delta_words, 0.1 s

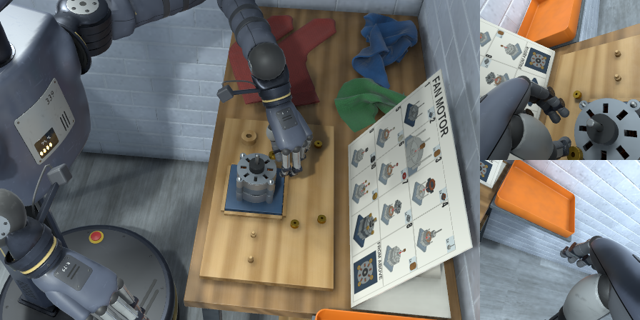R -196 772 353, 0 100 0, 92 0 -38, 96, tips 15 -12 123, 21 106 124, 4 106 125, -13 107 122, -28 104 102. L 87 932 748, 0 100 0, -46 0 89, 23, tips 10 -29 123, 23 -67 125, 7 -67 125, -10 -41 66, -22 -39 60. Camera 1049, 0 78 63, 100 0 0

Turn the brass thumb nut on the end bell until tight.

R left 1 tipaway 0 L left 11 away 2 tipaway 0 open 1t506500501i500500500m500500500r500500500l500500500
